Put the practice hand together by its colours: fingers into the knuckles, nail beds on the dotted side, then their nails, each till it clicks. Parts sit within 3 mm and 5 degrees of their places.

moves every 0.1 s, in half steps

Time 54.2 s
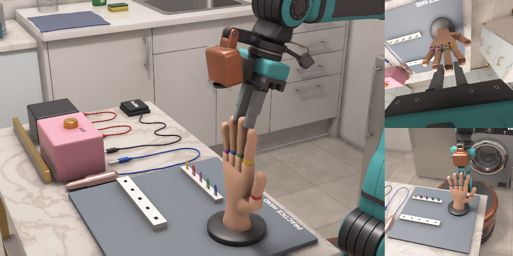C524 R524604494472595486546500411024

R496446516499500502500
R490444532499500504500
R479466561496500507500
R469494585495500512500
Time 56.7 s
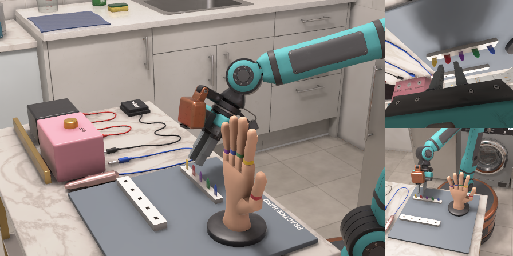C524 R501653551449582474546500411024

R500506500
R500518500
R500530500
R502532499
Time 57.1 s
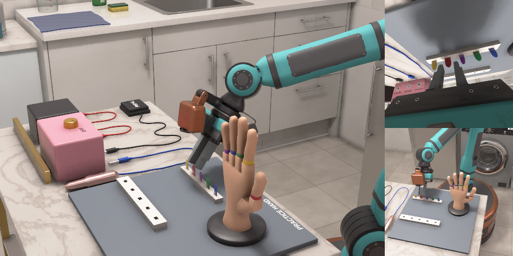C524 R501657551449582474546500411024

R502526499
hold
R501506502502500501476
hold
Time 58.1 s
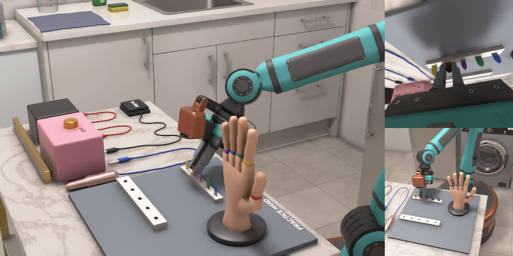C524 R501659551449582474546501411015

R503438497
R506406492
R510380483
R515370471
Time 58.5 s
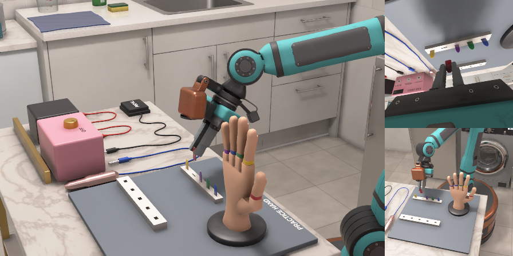C524 R502644549449582474546501411015

R520368459
R527372445
R532378434
R536386424
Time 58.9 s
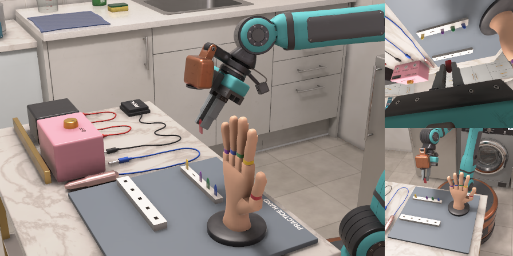C524 R506623540449582475546501411015

R540394415
R542402408
R544410401
R547416397
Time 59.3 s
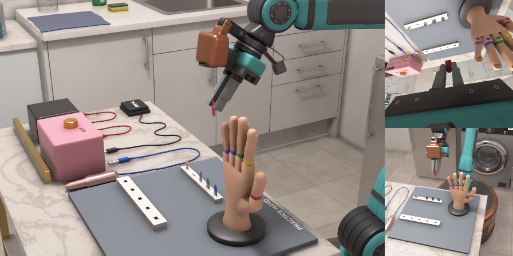C524 R513607525449582475545501411015

R551422394
R551428389
R553432387
R552438383
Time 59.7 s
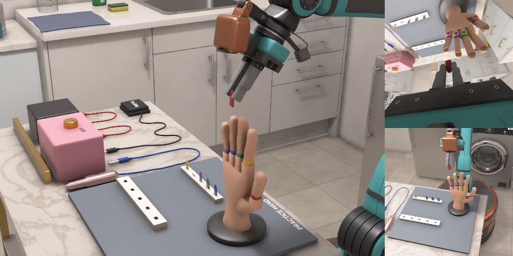C524 R521595507448582475545501411015

R554444382
R555454380
R552472385
R545496397
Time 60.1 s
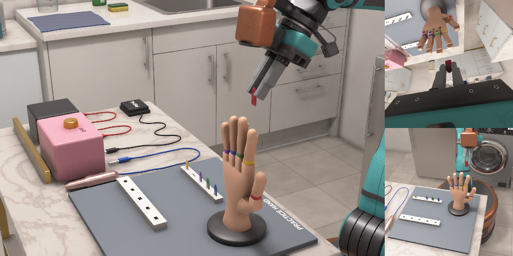C524 R530588488448582475545501411015

R535520422
R523532453
R513532478
hold
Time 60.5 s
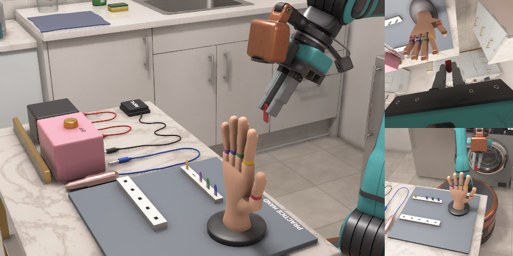C524 R533593479449582475546501411015

hold
hold
hold
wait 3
R502508501
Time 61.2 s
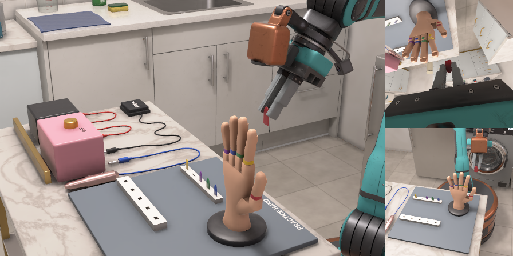C524 R533594479449582474546501411015

R505528503
R505556505501500502500
R506588507
R505602505
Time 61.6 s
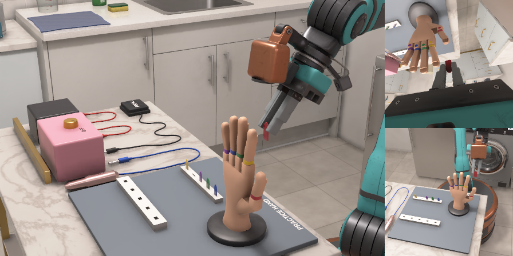C524 R534604480448582475546501411015

R505600503
R504582501
R502560501
R501540502
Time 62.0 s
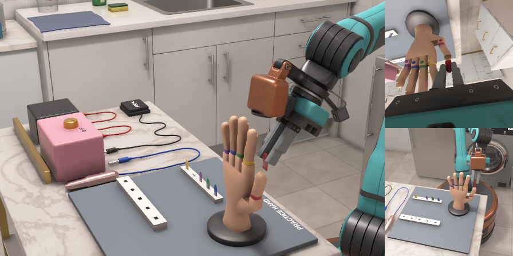C524 R534618480448582475546501411015

R498524501
R498518499
R498516499
R499516498
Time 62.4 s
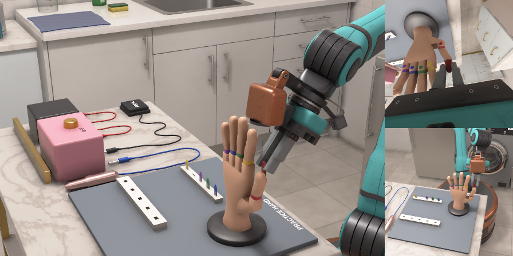C524 R533621480448582474546501411015

R501518502
R501516502
hold
R500508500
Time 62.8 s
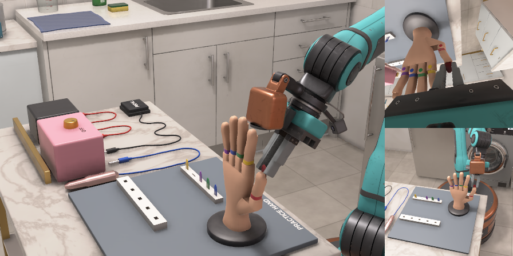C524 R533623480448581474546501411015

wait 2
R501504502
R501498502
R501496502
hold
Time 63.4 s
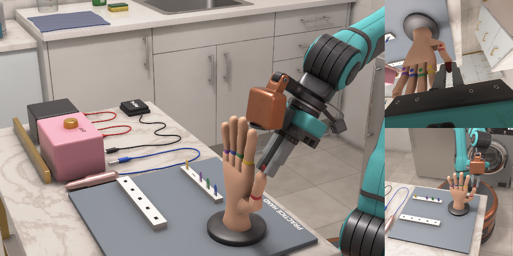C524 R533623480448582474546501411015

hold
R503496503500500500510
R503496503500500500506
hold
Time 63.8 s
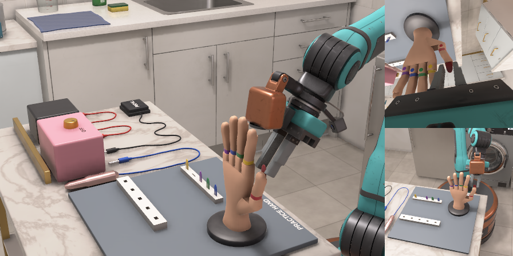C524 R534622480449582474546501411021

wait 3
R502490499
R502476499
R504468509
R509470525499500498500
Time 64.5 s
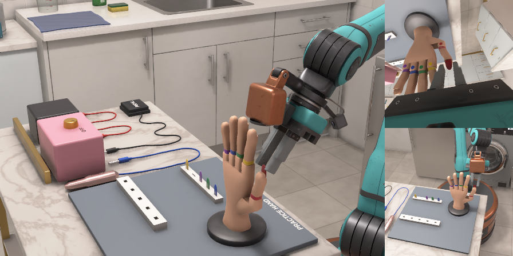C524 R534620480449582475546501411021

R518482553503500495500
R530494583504500491500
R537504608507500488500
R541510624507502486500
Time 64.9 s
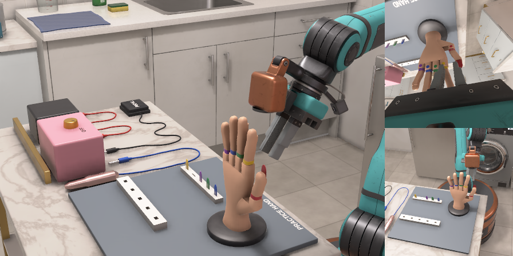C524 R537618491452584476546501411021

R534518630509502485500
R522528631509502485500
R500538626509500485500
R475546618509500485500
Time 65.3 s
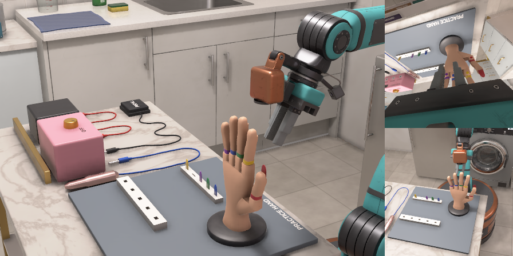C524 R541621510458588479545500411021

R448552607509500485500
R426556594507500488500
R410560582508500490500
R399560570506500490500
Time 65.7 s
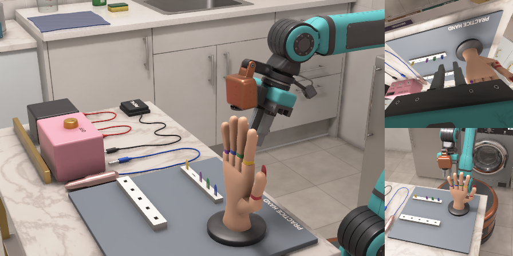C524 R531631529466592482546500411021

R395564563506502492500
R394566559506502492500
R402570553505502495500
R415572545505500495500
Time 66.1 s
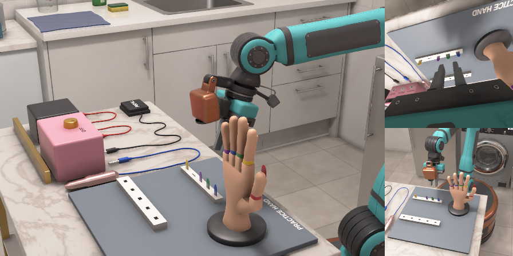C524 R516640538471594485546500411021

R437568535
R461556523503500497500
R483538513
hold
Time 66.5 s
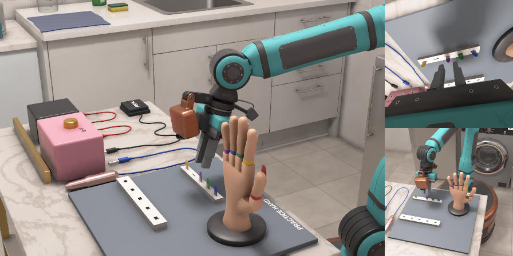C524 R505652543473595486546500411021

hold
R500500500
hold
hold
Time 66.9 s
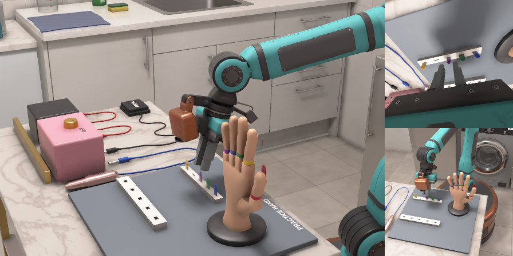C524 R505653544473595487545500411021

R502506499
R502520499
R502530499
R501532498
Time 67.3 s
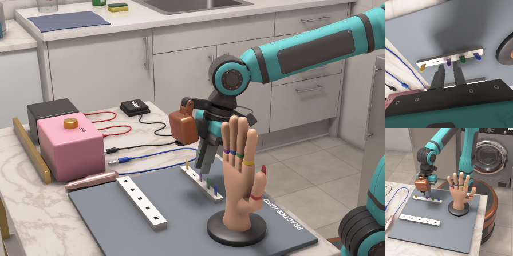C524 R505656543473595487545501411021

R501526498
hold
R502506499498500501479
hold
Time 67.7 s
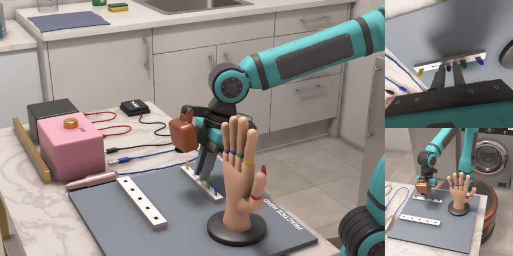C524 R505659543473595487546500411011

R502500501
hold
hold
hold
R502488499
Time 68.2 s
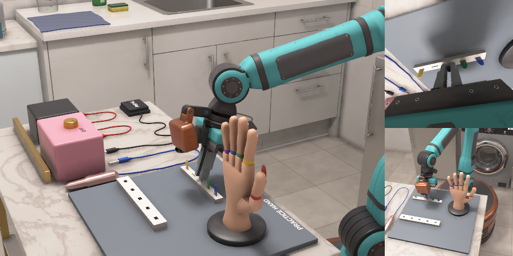C524 R505660543473595486545500411010

R502468499
R504436493
R508402483
R513380472
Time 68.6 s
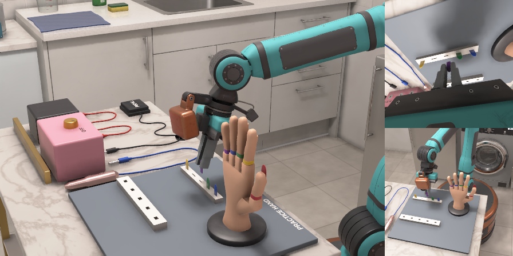C524 R506649542473595486545500411010

R518368458
R523368446
R527370437
R530374432
